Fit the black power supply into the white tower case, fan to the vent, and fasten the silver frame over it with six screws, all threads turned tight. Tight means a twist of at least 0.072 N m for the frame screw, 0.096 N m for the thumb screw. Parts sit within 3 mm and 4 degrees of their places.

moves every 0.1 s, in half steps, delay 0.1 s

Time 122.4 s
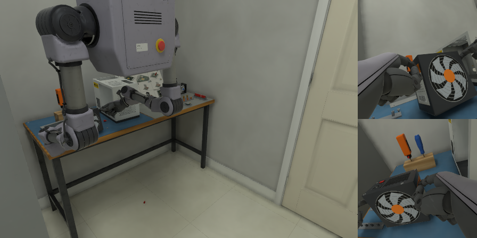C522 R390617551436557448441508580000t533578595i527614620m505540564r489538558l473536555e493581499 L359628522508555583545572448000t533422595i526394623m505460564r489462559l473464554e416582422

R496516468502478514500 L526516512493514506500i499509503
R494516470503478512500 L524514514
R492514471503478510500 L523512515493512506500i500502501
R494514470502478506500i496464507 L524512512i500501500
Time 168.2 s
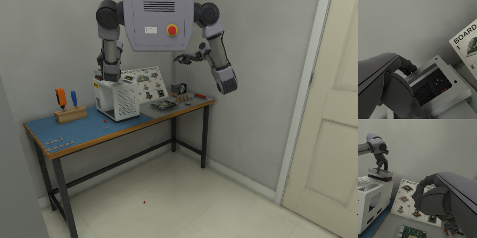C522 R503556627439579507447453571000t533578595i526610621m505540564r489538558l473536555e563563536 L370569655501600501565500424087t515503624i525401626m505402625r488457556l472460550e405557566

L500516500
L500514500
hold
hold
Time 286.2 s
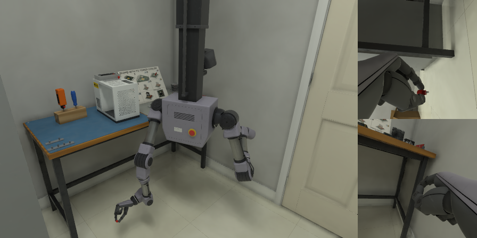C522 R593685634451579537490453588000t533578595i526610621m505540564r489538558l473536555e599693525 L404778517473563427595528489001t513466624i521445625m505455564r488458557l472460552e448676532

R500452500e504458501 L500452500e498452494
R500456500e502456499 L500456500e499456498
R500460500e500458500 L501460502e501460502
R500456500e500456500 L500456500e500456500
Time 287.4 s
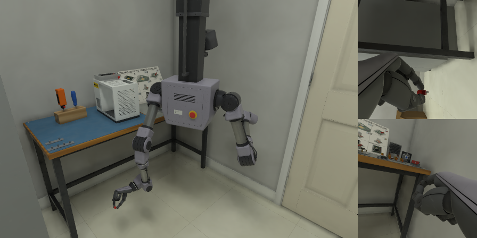C522 R593658634451579537490453588000t533578595i526610621m505540564r489538558l473536555e600666525 L404751517473563427595528489001t513466624i521445625m505455564r488458557l472460552e448648531

R500458500e500458500 L500458500e501458502
R500456500e500456500 L500456500e500456500
R500458500e500458500 L500458500e500458500
R500458500e500458500 L500458500e500458500
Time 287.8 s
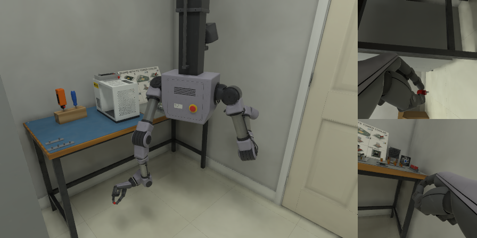C522 R593648634451579537490453588000t533578595i526610621m505540564r489538558l473536555e600657525 L404741517473563427595528489001t513466624i521445625m505455564r488458557l472460552e448639531

R500458500e500458500 L500458500e500458500
R500460500e498458499 L500460500e501460502
R500456500e498456501 L500456500e500456500
R500456500e500456500 L500454500e500454500
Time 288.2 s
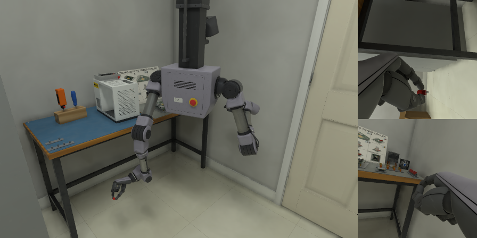C522 R593640634451579537490453588000t533578595i526610621m505540564r489538558l473536555e600648525 L404733517473563427595528489001t513466624i521445625m505455564r488458557l472460552e448630531

R500454500e500456500 L500454500e499454498
R500458500e500456500 L500458500e501458502
R500460500e498458499 L500460500e501460504
R500462500e496456499 L500462500e503462505
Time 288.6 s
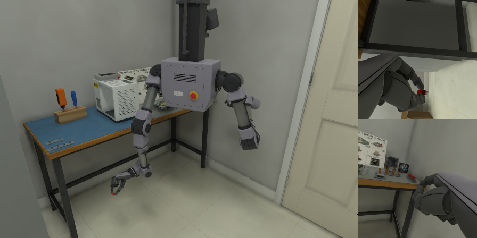C522 R593631634451579537490453588000t533578595i526610621m505540564r489538558l473536555e600639525 L404724517473563427595528489001t513466624i521445625m505455564r488458557l472460552e448621531

R500468500e493460498 L500470500e505468509
R500480500e495472497 L500480500e504478507
R500490500e498486499 L500490500e501488502
hold
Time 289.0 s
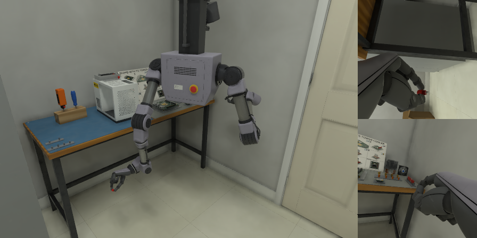C522 R593626635451579537490453588000t533578595i526610621m505540564r489538558l473536555e599633525 L404719517473563427595528489001t513466624i521445625m505455564r488458557l472460552e449617533

L500498500
hold
hold
R500498500 L500496500
R500492500e500492500 L500490500e499490498
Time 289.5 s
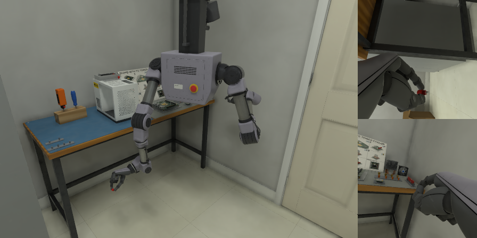C522 R593626634451579537490453588000t533578595i526610621m505540564r489538558l473536555e599633525 L404719517473563427595528489001t513466624i521445625m505455564r488458557l472460552e449616533

R500482500e500482500 L500482500e500482500
R500472500e500472500 L499474498e501474502
R500464500e500464500 L500466500e501466502
R500458500e500458500 L500458500e499458498
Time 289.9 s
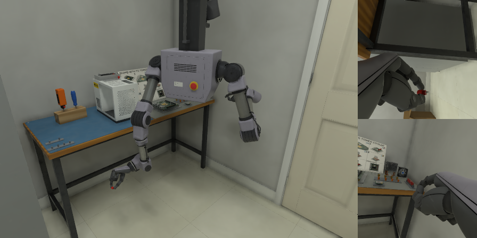C522 R593621634451579537490453588000t533578595i526610621m505540564r489538558l473536555e599628525 L404714517473563427595528489001t513466624i521445625m505455564r488458557l472460552e449611532

R500450500e504456501 L500448500e498450494
R500446500e507454502 L500444500e497446490
R500446500e505454503 L500446500e498448492
R500454500e501456502 L500456500e499456498
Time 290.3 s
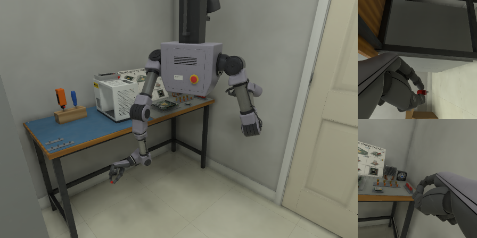C522 R593610634451579537490453588000t533578595i526610621m505540564r489538558l473536555e600619525 L404703517473563427595528489001t513466624i521445625m505455564r488458557l472460552e448601531

R500456500e500456500 L500458500e500458500
R500460500e498458499 L500460500e501460502
R500458500e500456500 L500458500e500458500
R500458500e498458501 L500458500e501458502
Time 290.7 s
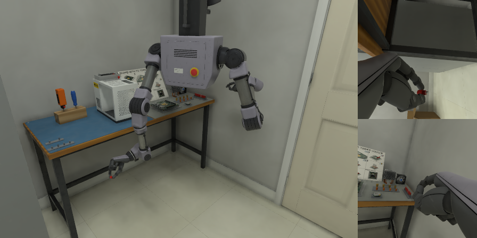C522 R593601634451579537490453588000t533578595i526610621m505540564r489538558l473536555e600610525 L404694517473563427595528489001t513466624i521445625m505455564r488458557l472460552e448592531

R500456500e500456500 L500456500e500456500
R500454500e500456500 L500454500e499454498
R500456500e500456500 L500454500e500456500
R500460500e498458501 L500460500e501460502
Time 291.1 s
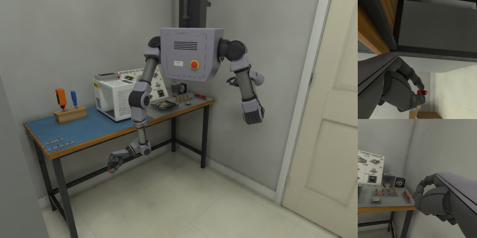C522 R593591634451579537490453588000t533578595i526610621m505540564r489538558l473536555e600601525 L404684517473563427595528489001t513466624i521445625m505455564r488458557l472460552e448583531

R500456500e500456500 L500456500e500456500
R500456500e500456500 L500458500e500458500
R500456500e500458500 L500456500e500456500
R500458500e498458501 L500458500e501458502
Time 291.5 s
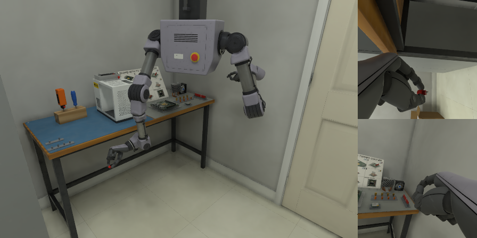C522 R593583634451579537490453588000t533578595i526610621m505540564r489538558l473536555e600592525 L404676517473563427595528489001t513466624i521445625m505455564r488458557l472460552e448574531

R500456500e500456500 L500456500e500456500
R500458500e500458500 L500458500e500458500
R500458500e500458500 L500456500e500456500
R500460500e498458501 L500458500e501458502
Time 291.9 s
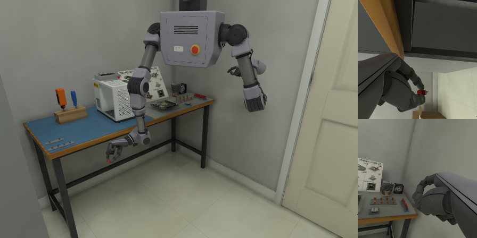C522 R593574634451579537490453588000t533578595i526610621m505540564r489538558l473536555e600583525 L404667517473563427595528489001t513466624i521445625m505455564r488458557l472460552e448565531

R500458500e500456500 L500458500e501458502
R500454500e500456500 L500456500e500456500
R500454500e500456500 L500456500e500456500
R500456500e500456500 L500456500e500456500
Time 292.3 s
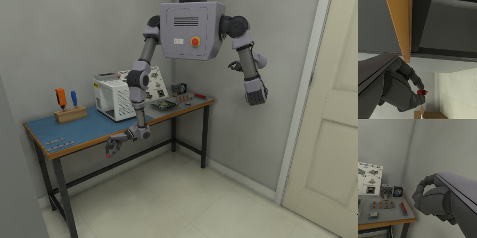C522 R593565634451579537490453588000t533578595i526610621m505540564r489538558l473536555e600574525 L404658517473563427595528489001t513466624i521445625m505455564r488458557l472460552e448556531

R500460500e499458498 L500458500e501458502
R500464500e498458499 L500464500e503462505
R500472500e493462498 L500472500e505470511
R500480500e495472497 L500480500e504480507
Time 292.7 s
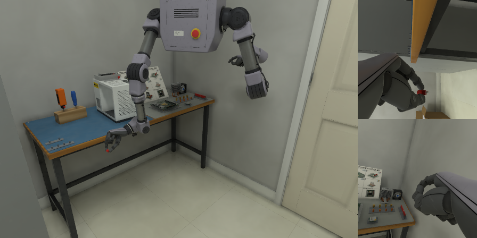C522 R593557634451579537490453588000t533578595i526610621m505540564r489538558l473536555e599565525 L404650517473563427595528489001t513466624i521445625m505455564r488458557l472460552e448548532

hold
hold
R500498500
hold
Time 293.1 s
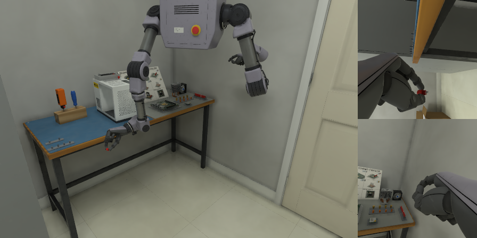C522 R593556634451579537490453588000t533578595i526610621m505540564r489538558l473536555e599564525 L404649517473563427595528489001t513466624i521445625m505455564r488458557l472460552e449547533

hold
hold
B498502505
B494505516
B488510532
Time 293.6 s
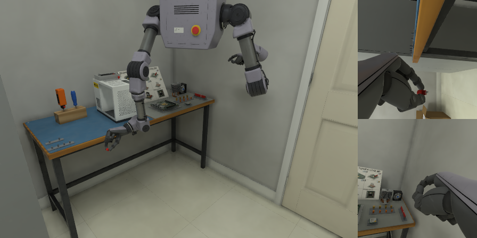C522 R589556636450579535487453587000t533578595i526610621m505540564r489538558l473536555e598564526 L403650513475563426596528492001t513466624i521445625m505455564r488458557l472460552e448547531

B481514547
B476518559
B472521568
B470523574
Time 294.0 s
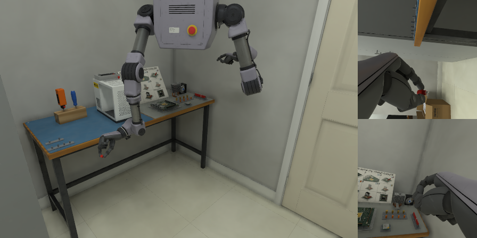C522 R563556641445579526472453584000t533578595i526610621m505540564r489538558l473536555e592564533 L401649487488563423596528509001t513466624i521445625m505455564r488458557l472460552e443547515

B469523576
B469523576
B471521571
B475518562
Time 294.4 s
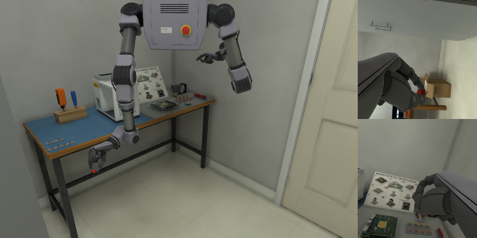C522 R534556640441579515457453577000t533578595i526610621m505540564r489538558l473536555e581564542 L403649459503563422592528526001t513466624i521445625m505455564r488458557l472460552e439547492

B479516552
B485512538
B491508524
hold
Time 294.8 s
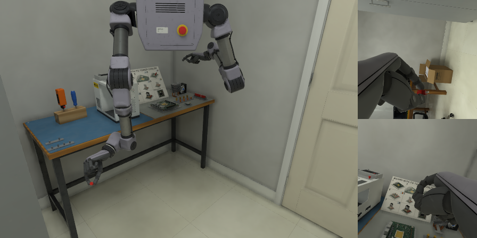C522 R515556637439579508448453571000t533578595i526610621m505540564r489538558l473536555e574564545 L408649442513563423588528538001t513466624i521445625m505455564r488458557l472460552e440547478

L503500503
hold
hold
hold
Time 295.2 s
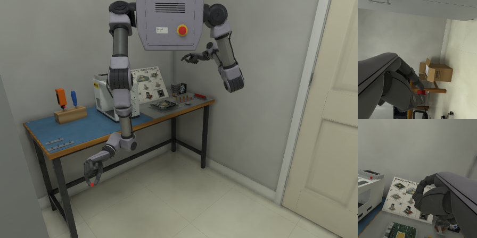C522 R516556638439579508448453571000t533578595i526610621m505540564r489538558l473536555e575564546 L408649443513563423588528537001t513466624i521445625m505455564r488458557l472460552e440547478

hold
hold
L497490511503506497500
L494480524509512494500
L487472545512518491500
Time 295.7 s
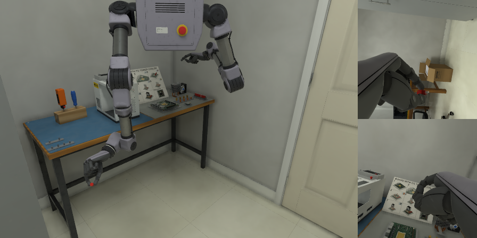C522 R516556638439579508448453571000t533578595i526610621m505540564r489538558l473536555e575564545 L408647445511565424590525534001t513466624i521445625m505455564r488458557l472460552e440544475

L483472567516522490500
L475472592519530487500
L470470605521534484500
L469472610521536484500
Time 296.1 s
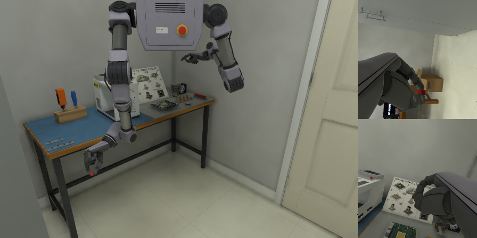C522 R516556638439579508448453571000t533578595i526610621m505540564r489538558l473536555e575564545 L403643460504572431597515521001t513466624i521445625m505455564r488458557l472460552e441536469

L467474610521536484500
L467476610523538484500
L467476610523538484500
L465478611524538483500
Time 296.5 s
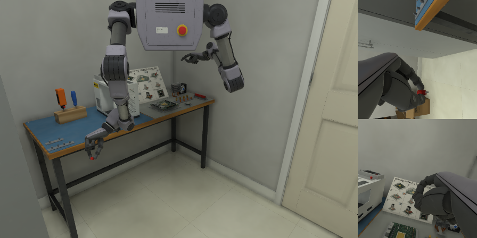C522 R516556638439579508448453571000t533578595i526610621m505540564r489538558l473536555e575564545 L395637486496583444600500493001t513466624i521445625m505455564r488458557l472460552e438531465

L466480613524538483500
L467482610524538483500
L467484610524540483500
L465486611524540483500
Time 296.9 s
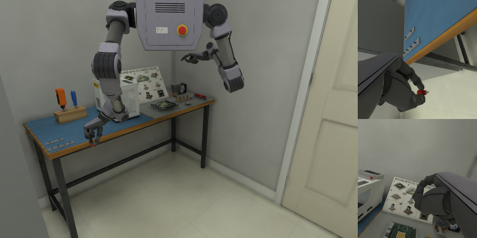C522 R516556638439579508448453571000t533578595i526610621m505540564r489538558l473536555e575564545 L388633510493592460593492465001t513466624i521445625m505455564r488458557l472460552e428529464

L463486611524538483500
L464486613524538483500
L464488615524538483500
L464492615523538484500
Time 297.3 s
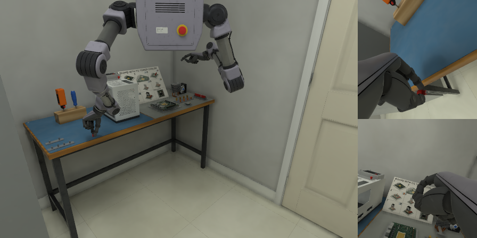C522 R516556638439579508448453571000t533578595i526610621m505540564r489538558l473536555e575564545 L381631530495597476581490443001t513466624i521445625m505455564r488458557l472460552e410529467

L464496613523538484500
L464502613523536484500
L466510606523534484500
L471524593521532484500
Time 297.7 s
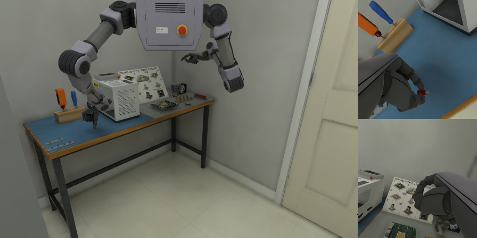C522 R515556638439579508448453571000t533578595i526610621m505540564r489538558l473536555e575564545 L373632557504600494559493420001t513466624i521445625m505455564r488458557l472460552e393531477

L477536568515526488500
L486540541511518493500
L496534518505508497500
L501526502
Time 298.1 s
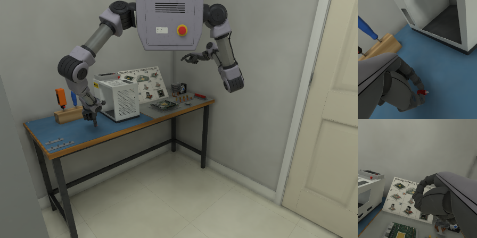C522 R516556638439579508448453571000t533578595i526610621m505540564r489538558l473536555e575564545 L370638567510600501547496412001t513466624i521445625m505455564r488458557l472460552e392539484

L500520500
L500512500
hold
hold
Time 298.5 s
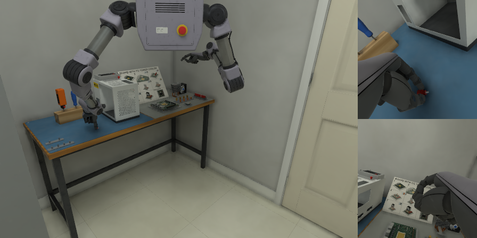C522 R516556638439579508448453571000t533578595i526610621m505540564r489538558l473536555e575564545 L370641568510599501547496412001t513466625i521445625m505455564r488458557l472460552e394541486

hold
Lt501496499i500504498
Lt500501500i500501500
Li500499500
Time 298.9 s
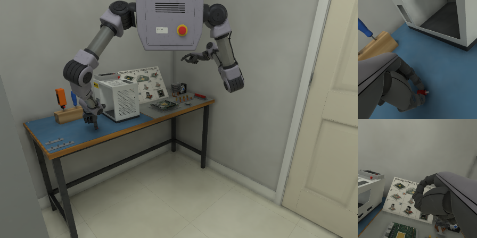C522 R516556638439579508448453571000t533578595i526610621m505540564r489538558l473536555e575564545 L370641567510599501547496412002t513467625i521445625m505455564r488458557l472460552e394541486

Li500499500
Lt500501500i500499500
Li500499500
Lt500505500i500495500
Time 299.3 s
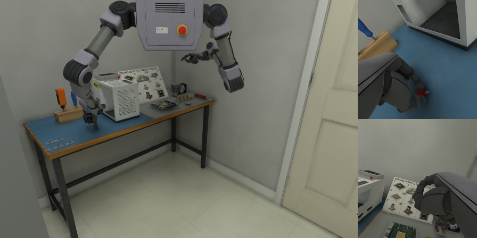C522 R516556638439579508448453571000t533578595i526610621m505540564r489538558l473536555e575564545 L370641567510599501547496412004t513469625i521443626m505455564r488458557l472460552e394541486

Lt501505500i501492500m500501505r500501504l500501504
Lt502503500i501494500m500500506r500502506
Lt501500500m500500506r500502506l500501505
Lt501499500i500499500m500500505r500501505l500501504
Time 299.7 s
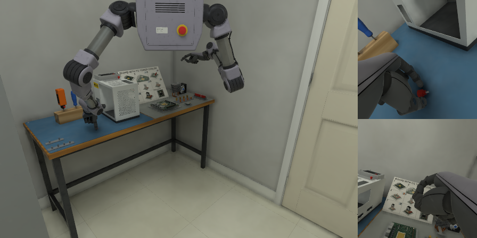C522 R516556638439579508448453571000t533578595i526610621m505540564r489538558l473536555e575564546 L370642567510599501547496412012t514473625i522436625m505456569r489459562l473461555e394541486

Lm500501504
L500494500r500500502
L500486500l500500501
L498482499501500498500m500500501
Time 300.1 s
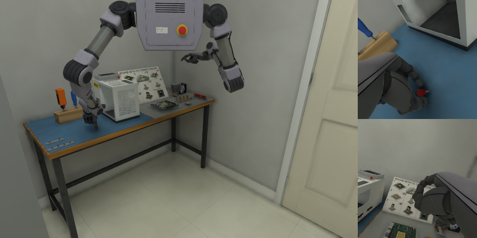C522 R516556638439579508448453571000t533578595i526610621m505540564r489538558l473536555e575564546 L370640567510600501547496412011t515472625i522436625m505457573r489460566l473462559e393540485

L496482499502502491500
L493488498504504482500
L487492497505504474500
L485496498505504472500
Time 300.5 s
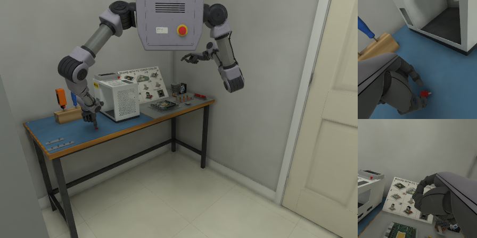C522 R516556638439579508448453571000t533578595i526610621m505540564r489538558l473536555e575564545 L369638567521598503545493411011t515472625i522436625m505457574r489460566l473462559e386535485

L489498499503504474500
L494500500503504481500
L493502498504502482500
L491502496502502483500
